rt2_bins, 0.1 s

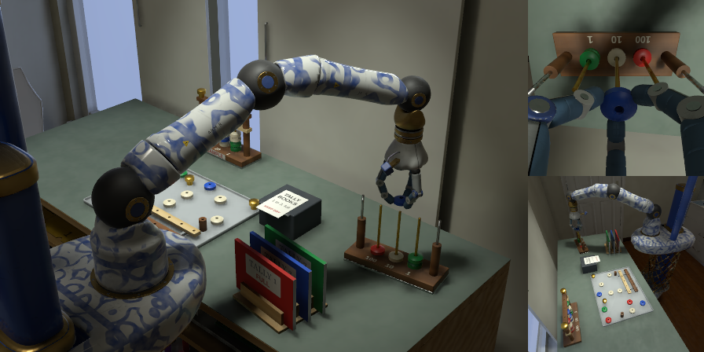R 634 -225 191, 0 1 -100, 38 93 1, 27, tips 0 -21 146, 20 12 146, -18 10 146. Base. Camera -578 -989 1029, 62 61 -49, 70 -72 -1

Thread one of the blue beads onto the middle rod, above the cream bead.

0 128 128 127 128 128 128 233 128 128 128 128 128 128 129 128 127 128 128 128
